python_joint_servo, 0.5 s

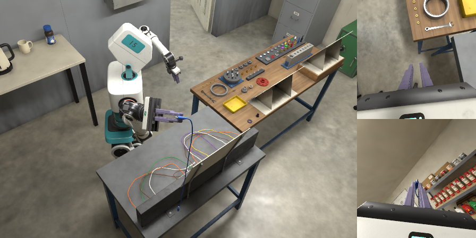R joints 146 63 -36 52 -147 56 -152, 248 -789 918, 63 -62 47, -17 -70 -70, 11. L joints 119 62 -119 127 -99 80 -87, 423 291 160, 26 14 -95, 47 -88 1, 22. Torso joints 384. Base. Camera 109 -1515 1716, 13 66 -74, 99 -14 4
right.servo_j([2.549, 1.100, -0.629, 0.916, -2.564, 0.985, -2.651])
right.gripper.move(0.011)
left.servo_j([2.072, 1.078, -2.069, 2.224, -1.723, 1.397, -1.518])
left.gripper.move(0.022)
torso.move(0.384)
base.move(0.000, 0.000, 0.000)

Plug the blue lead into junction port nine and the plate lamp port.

right.servo_j([2.464, 1.181, -0.603, 1.152, -2.485, 1.035, -2.584])
right.gripper.move(0.000)
